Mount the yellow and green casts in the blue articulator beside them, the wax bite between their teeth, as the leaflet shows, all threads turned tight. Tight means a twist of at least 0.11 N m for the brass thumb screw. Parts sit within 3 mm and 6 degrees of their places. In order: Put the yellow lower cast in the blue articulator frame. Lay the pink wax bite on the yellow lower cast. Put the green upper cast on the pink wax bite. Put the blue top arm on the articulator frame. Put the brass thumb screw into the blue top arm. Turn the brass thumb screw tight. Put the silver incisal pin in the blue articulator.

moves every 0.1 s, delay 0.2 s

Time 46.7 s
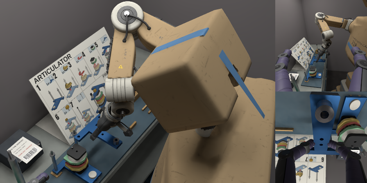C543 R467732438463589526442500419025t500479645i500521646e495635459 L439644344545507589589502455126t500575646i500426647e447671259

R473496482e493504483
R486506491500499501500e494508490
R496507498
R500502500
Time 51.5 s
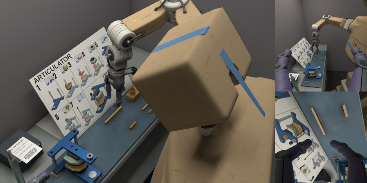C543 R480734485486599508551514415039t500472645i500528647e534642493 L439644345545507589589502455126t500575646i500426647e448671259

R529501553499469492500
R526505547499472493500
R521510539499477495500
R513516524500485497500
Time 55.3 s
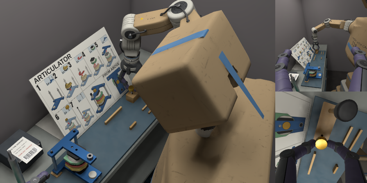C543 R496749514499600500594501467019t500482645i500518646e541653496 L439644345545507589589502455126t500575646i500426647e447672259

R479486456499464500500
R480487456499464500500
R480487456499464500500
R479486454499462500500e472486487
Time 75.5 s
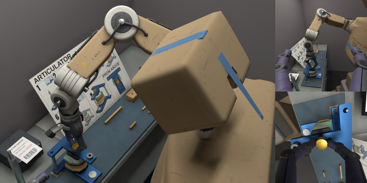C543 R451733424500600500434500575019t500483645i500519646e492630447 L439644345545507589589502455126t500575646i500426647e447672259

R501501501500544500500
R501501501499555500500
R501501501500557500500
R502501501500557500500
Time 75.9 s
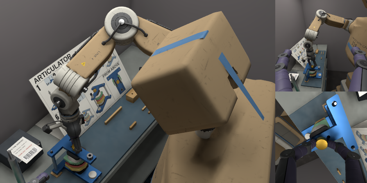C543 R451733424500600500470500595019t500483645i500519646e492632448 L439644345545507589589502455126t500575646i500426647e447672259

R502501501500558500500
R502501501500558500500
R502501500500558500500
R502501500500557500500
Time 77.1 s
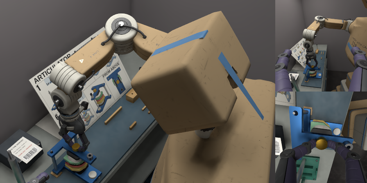C543 R451733424500600500582500442019t500483645i500519645e492642454 L439644345545507589589502455126t500575646i500426647e447672259

R503501499500558500500
R502501499500559500500e499501498
R502501499499558500500e499499497
R502501499499557500500
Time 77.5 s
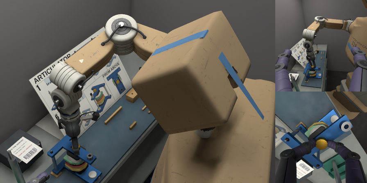C543 R451733424500600500512500401019t500483645i500519645e491643454 L439644345545507589589502455126t500575646i500426647e447672259

R502501499499557499500e498502496
R502501499499558499500
R501501499500557500500e499500498
R501501500500557500500
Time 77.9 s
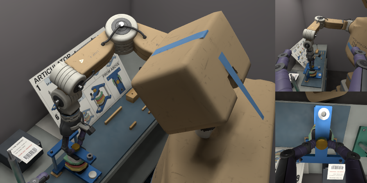C543 R451733424500600500435500424019t500483645i500519645e491643454 L439644345545507589589502455126t500575646i500426647e447672259

R501501499500559500500e499500498
R501501500499558500500
R501501500499554500500t500519491i500470486
R501500500500534500500t500507498i500489497
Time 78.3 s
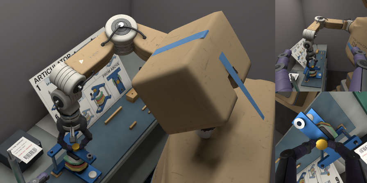C543 R451733424500600500400500497019t500483645i500519645e491643454 L439644345545507589589502455126t500575646i500426647e447672259

R501499500500514500500t500499500i500501500
Rt500497500i500503500
R502498500t500497500i500504500
hold
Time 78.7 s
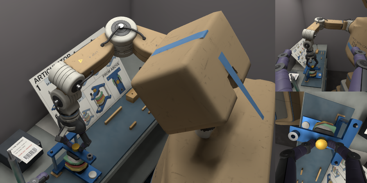C543 R451733424500600500407500537023t500481646i500520646e491645454 L439644345545507589589502455126t500575646i500426647e447672259

Rt500499500
Rt500498500
Rt500497500
R501499501500497500500i500501500
R501499501500477500500i500501501
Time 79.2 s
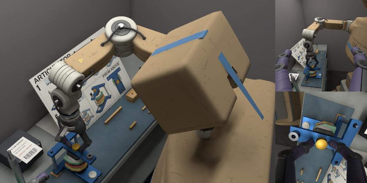C543 R451733424500600500407500537029t500478645i500523646e491645455 L439644345545507589589502455126t500575646i500426647e447672259

R501499501500456501500e500491496
R502499501500445501500
R502498501500442500500
R501498500500444500500e499488491
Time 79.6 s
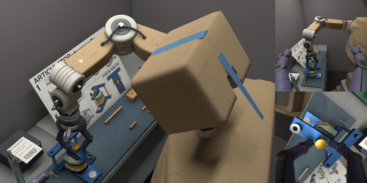C543 R450733424500600500400500495032t500476645i500524647e491643454 L439645345545507589589502455126t500575646i500426647e447672259

R501499500500443500500
R502499500500442501500
R502499501500443501500
R502499501500443500500e500489491
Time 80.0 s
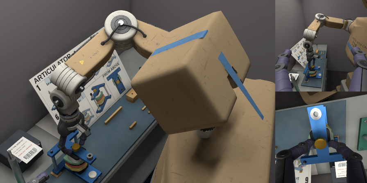C543 R451733424500600500436500423032t500476645i500524647e491638452 L439644345545507589589502455126t500575646i500426647e447672259

R502498501500443500500
R502498501500443500500e500496496
R502499501500442501500e499502499
R502499501500443501500e499504501
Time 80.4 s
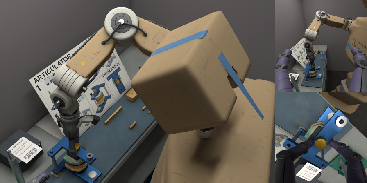C543 R451733424500600500513500401032t500476645i500524647e492633449 L439644345545507589589502455126t500575646i500426647e447672259

R502499501500443500500
R502499500500443500500e499501498
R501499500500442501500
R501499501500444501500e499502499
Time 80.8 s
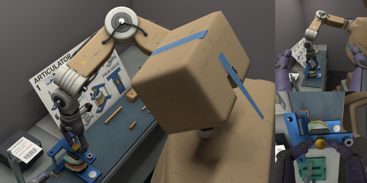C543 R451733424500600500576500435032t500476645i500524647e492633449 L439644345545507589589502455126t500575646i500426647e447672259

R502498501500443501500e499504501
R502499501500443500500
R502499501500443500500e499501498
R501499500500442501500e499504501
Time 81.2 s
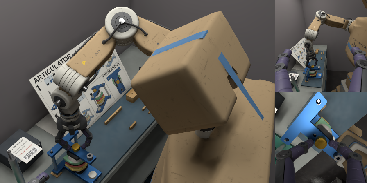C543 R451733424500600499598500522032t500476645i500524647e492633450 L439644345545507589589502455126t500575646i500426647e447672259

R501499501500443501500
R501499501500444501500e499501498
R501498500500443500500e499502499
R502498501500443500500e499503500
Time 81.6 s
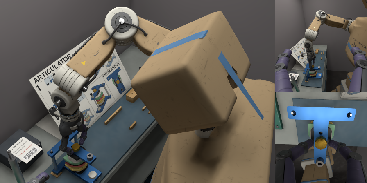C543 R451733424500600500549500587032t500476645i500524647e492633449 L439644345545507589589502455126t500575646i500426647e447672259

R502499501500443501500i500498499e498502497
R502499501500442501500t500503499i500493498
R501499500500447501500t500503501i500495500
R501499500500465500500t500503501
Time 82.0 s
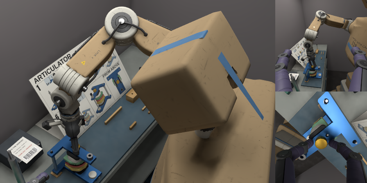C543 R451733424500600500469500595031t500476645i500524646e492633450 L439644345545507589589502455126t500575646i500426647e447672259

Rt500503501i500502501
Rt500505500
R502498501t500506500
Rt500507498i500489497
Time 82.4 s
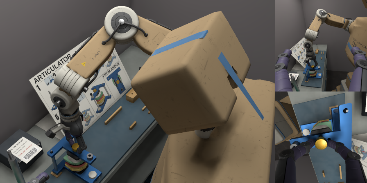C543 R451733424500600500433500575025t500480646i500521647e492631447 L439644345545507589589502455126t500575646i500426647e447672259

Rt500516493i500473489
R501499501t500525486i500461479
Rt500526486i500461478
Rt500527486i500461478
R502500501t500521490i500468484
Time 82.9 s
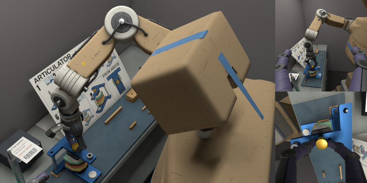C543 R451733424500600500434500575020t500483646i500519646e492631448 L439644345545507589589502455126t500575646i500426647e447672259

R502501501500504500500t500515494i500476491
R502501501500523500500t500512495i500481493
R501501500500544500500t500515494i500476491
R501501500500555500500t500518492i500473488
R502501500499557500500t500521491i500469486
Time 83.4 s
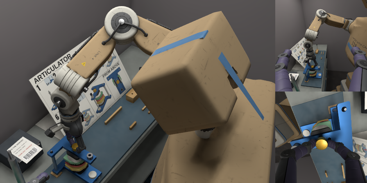C543 R451733424500600500444500583020t500482646i500519646e492632448 L439644344545507589589502455126t500575646i500426647e447672259

R502501500499558500500t500523489i500466483
R502501500500559499500t500525487i500462479
R502501500500558499500t500526486i500461478
R503501500500558500500t500526487
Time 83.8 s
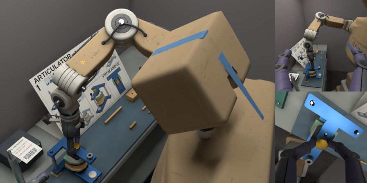C543 R450733424499600500521501598020t500483645i500519646e492637451 L439644345545507589589502455126t500575646i500426647e447672259

R503501500499557500500
R503501500499558500500
R503501500500558499500e498506498
R503501499500559499500e498500495
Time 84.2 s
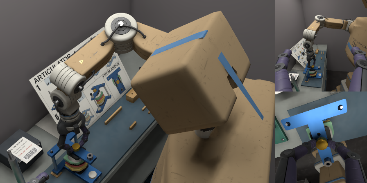C543 R450733424500600500586501551019t500483645i500519646e491642454 L439644345545507589589502455126t500575646i500426647e447672259

R502501499500559500500e499501498
R503501499499558500500e499501498
R503501499499558500500
R503501499499558499500e499501498
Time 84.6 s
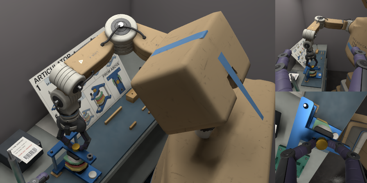C543 R450733424500600500596500471019t500483645i500519646e491643454 L439644345545507589589502455126t500575646i500426647e447672259

R502501499499557499500
R502501499500557500500e498502496
R502501499500558500500e499500498
R502501499499559500500e499501498
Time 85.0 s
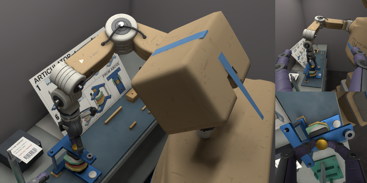C543 R451733424500600500542500409019t500483645i500519646e491643454 L439645345545507589589502455126t500575646i500426647e447672259

R502501499499559499500e499501498
R502501499499557499500
R501500499500558500500e499502499
R502501499500557500500e499501498
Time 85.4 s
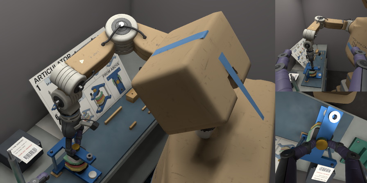C543 R451733424500600500462500407019t500483645i500519646e491643454 L439644345545507589589502455126t500575646i500426647e447672259

R501501499499558500500e499501498
R501500499499558500500
R501501500500558500500
R501501500500554500500t500520491i500469485e499506501
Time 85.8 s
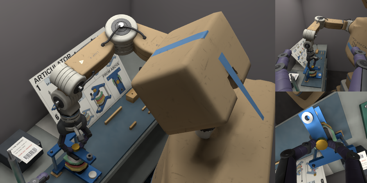C543 R451733424500600500406500466019t500483645i500519646e491643454 L439645345545507589589502455126t500575646i500426647e447672259

R501500500499535500500t500507498i500489497
R502499500500514500500t500499500i500501500
R502498500t500497500i500503500
Rt500496500i500504500
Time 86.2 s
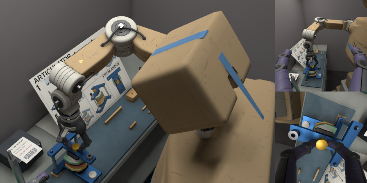C543 R451733424500600500406500535020t500482645i500519646e491645454 L439644345545507589589502455126t500575646i500426647e447672259

hold
Rt500498500
Rt500498500
Rt500498500
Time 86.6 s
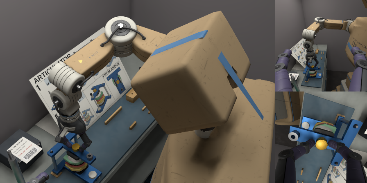C543 R451733424500600500407500537028t500478646i500523646e491645454 L439644345545507589589502455126t500575646i500426647e447672259

R502498501499497500500t500498500
R501498501500478500500
R501499501500457500500i500501500
R501499501500447501500
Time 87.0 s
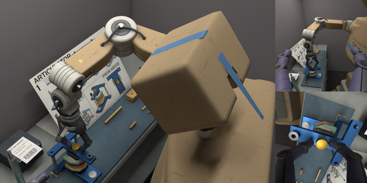C543 R451733424500600499405500532031t500476646i500524646e491645455 L439644345545507589589502455126t500575646i500426647e447672259

R501499501500445501500e500488494
R502499501500444500500
R502498501500445500500
R502498501500445500500
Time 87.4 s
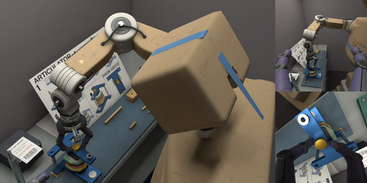C543 R451733424500600500409500458032t500475646i500525646e491641453 L439644345545507589589502455126t500575646i500426647e447672259

R502499500500445500500
R501499500500445501500e500490492
R501499501500445501500
R502498501500445500500
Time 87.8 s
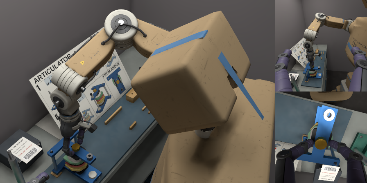C543 R451733424500600500468500405033t500475646i500525646e492637451 L439644345545507589589502455126t500575646i500426647e447672259

R502498501500445500500e499500498
R502499501500445500500
R502499501500445500500e499503500
R502499500500446501500
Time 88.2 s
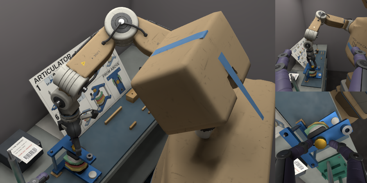C543 R451733424500600500546500411033t500475646i500525646e492633449 L439644345545507589589502455126t500575646i500426647e447672259

R501499501500444501500e499502499
R501499501500445500500e499504500
R502499501500445500500
R502499501500444501500e499501499
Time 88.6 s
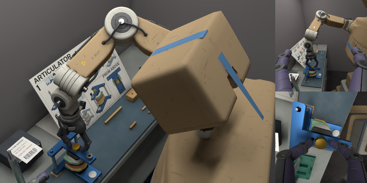C543 R451733424500600500596500471033t500475646i500525646e492633449 L439644345545507589589502455126t500575646i500426647e447672259

R501498500500445501500i500499500
R501499501500444500500t500505499i500493498e499504500
R502499501500447500500t500504500i500496500
R502499501500467500500t500504500i500496500
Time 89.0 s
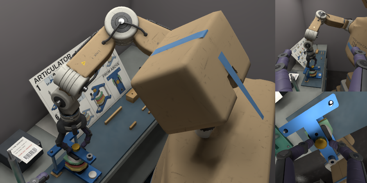C543 R451733424500600500592500539033t500475646i500525646e492633449 L439644345545507589589502455126t500575646i500426647e447672259

R502498500500487501500t500498501i500497501
hold
Rt500502500i500498500
R501499501t500513496i500484494
